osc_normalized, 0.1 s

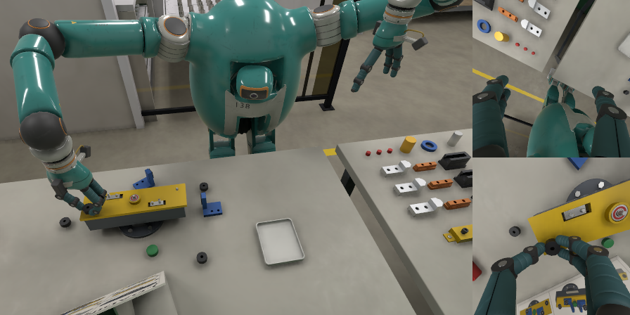R 432 -487 953, 0 1 -100, 30 96 1, 15, tips 0 -17 144, 12 15 145, -12 17 145. L 300 270 1152, 1 0 -100, 42 -91 1, 126, tips 0 75 145, 12 -74 147, -12 -74 147. Base. Camera 918 -227 1548, -70 15 -70, 19 98 2

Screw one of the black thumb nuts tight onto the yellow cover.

[0.000, 0.000, 0.000, 0.000, 0.001, -0.180, 0.99, 0.000, -0.047, 0.025, 0.000, 0.034, 0.015, 0.000, 0.040, 0.019, 0.000, 0.000, 0.000, 0.000, 0.000, 0.000, -1.00, 0.000, 0.000, 0.000, 0.000, 0.000, 0.000, 0.000, 0.000, 0.000, 0.000, 0.000, 0.000]
